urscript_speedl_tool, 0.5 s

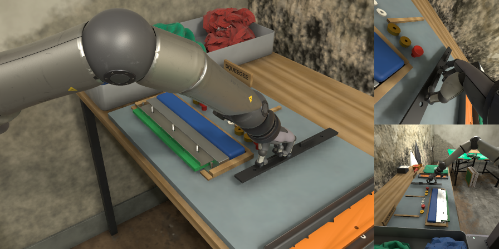R 171 536 633, 0 100 0, 83 0 55, 23, tips 13 15 91, 13 63 92, 5 38 53, -8 35 48. Base. Camera 582, -2 57 82, 100 3 0

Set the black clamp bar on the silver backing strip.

speedl(in_tool([0.000, -0.001, -0.006, 0.00, 0.00, 0.00]), a=5)
rq_move(230)
set_thumb([0.000, 0.000, 0.000])
set_index([0.000, 0.000, 0.000])
set_middle([0.000, 0.000, 0.000])
set_ring([0.000, 0.002, -0.002])
set_base([0.000, 0.000, 0.000])
